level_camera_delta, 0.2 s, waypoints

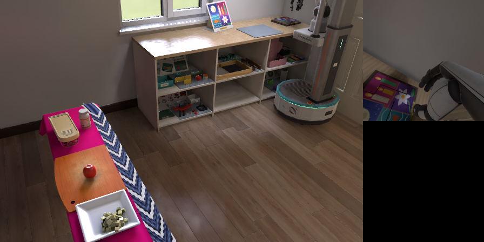R 1257 840 3573, 0 100 -1, 93 0 36, 50, tips 22 31 177, 34 103 179, 9 102 178, -14 57 94, -30 56 85. Base. Camera 1005, 0 54 84, 100 -1 0

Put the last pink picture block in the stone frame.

done
